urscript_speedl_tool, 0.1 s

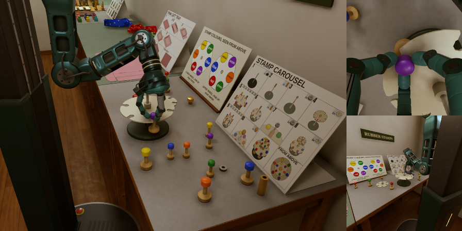R -54 483 860, -1 100 -1, -51 0 86, 24, tips 0 -19 153, 18 10 153, -18 10 153. Base. Camera 1451, 1 49 87, 100 -2 0

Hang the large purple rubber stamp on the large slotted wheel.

speedl(in_tool([0.000, 0.000, 0.000, 0.00, 0.00, 0.00]), a=5)
rq_move(240)
set_thumb([0.000, -0.015, 0.000])
set_index([0.009, 0.010, 0.000])
set_middle([-0.009, 0.010, 0.000])
set_base([0.000, 0.000, 0.00])
